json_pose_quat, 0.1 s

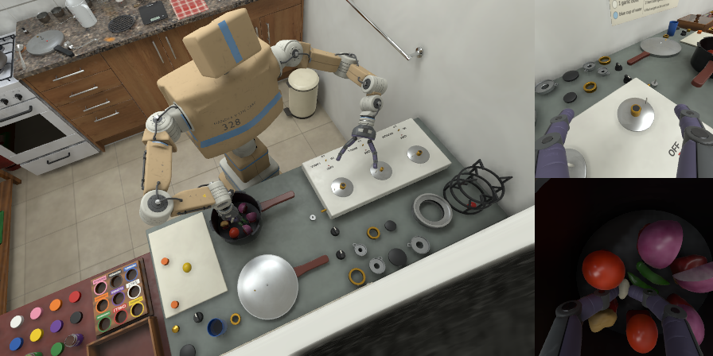R 287 -263 831, -1 0 -100, 78 62 -1, 9, tips 0 -14 145, 0 12 145. L 472 271 985, 49 -69 -53, -82 -58 0, 126, tips 0 75 146, 0 -74 147. Base. Camera 757 -307 1970, -41 22 -88, 61 79 -8
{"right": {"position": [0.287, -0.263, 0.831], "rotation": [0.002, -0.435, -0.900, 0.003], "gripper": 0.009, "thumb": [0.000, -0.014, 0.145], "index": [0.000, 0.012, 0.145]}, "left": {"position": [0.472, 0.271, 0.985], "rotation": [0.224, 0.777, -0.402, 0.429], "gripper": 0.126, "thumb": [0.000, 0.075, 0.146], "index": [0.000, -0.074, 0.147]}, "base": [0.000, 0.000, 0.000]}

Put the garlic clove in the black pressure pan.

{"right": {"position": [0.287, -0.263, 0.822], "rotation": [0.001, -0.435, -0.900, 0.001], "gripper": 0.000, "thumb": [0.000, -0.007, 0.143], "index": [0.000, 0.003, 0.142]}, "left": {"position": [0.472, 0.272, 0.985], "rotation": [0.225, 0.777, -0.402, 0.429]}}
